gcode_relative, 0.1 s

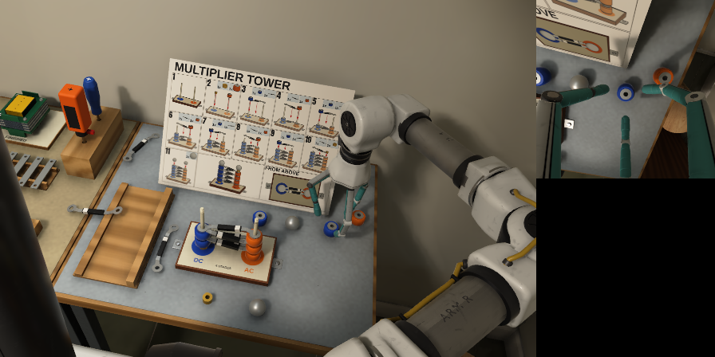R 589 -273 53, 0 0 -100, -27 -96 0, 62, tips 0 -37 200, 32 19 199, -32 18 199. Base. Camera -75 -163 870, 67 5 -74, 17 -98 9

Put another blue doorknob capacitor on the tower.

G91 G1 X0.0 Y0.0 Z0.0 A0.1 B-0.1 C-0.1 S61.9
